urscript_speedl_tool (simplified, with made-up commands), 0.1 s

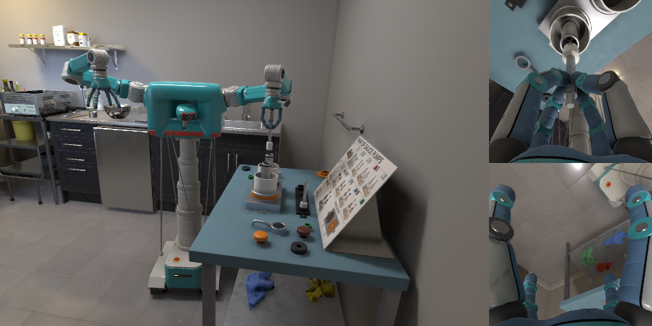R -664 161 1372, 1 100 0, 100 -1 -1, 126, tips 0 -73 123, 72 0 123, 0 72 123, -72 0 123. L 120 202 1198, 0 100 0, -14 0 -99, 6, tips 0 9 122, 9 0 122, 0 -11 123, -11 0 122. Base. Camera 500, 1 29 96, 100 -4 0

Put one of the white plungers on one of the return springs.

right: speedl(in_tool([0.000, 0.000, 0.000, 0.00, 0.00, 0.00]), a=5)
right: rq_move(0)
right: set_thumb([0.000, 0.000, 0.000])
right: set_index([0.000, 0.000, 0.000])
right: set_middle([0.000, 0.000, 0.000])
right: set_ring([0.000, 0.000, 0.000])
left: speedl(in_tool([0.007, -0.001, 0.057, 0.02, -0.05, 0.00]), a=5)
left: rq_move(255)
left: set_thumb([0.000, 0.000, 0.000])
left: set_index([0.000, 0.000, 0.000])
left: set_middle([0.000, 0.000, 0.000])
left: set_ring([0.000, 0.000, 0.000])
set_base([0.000, 0.000, 0.00])
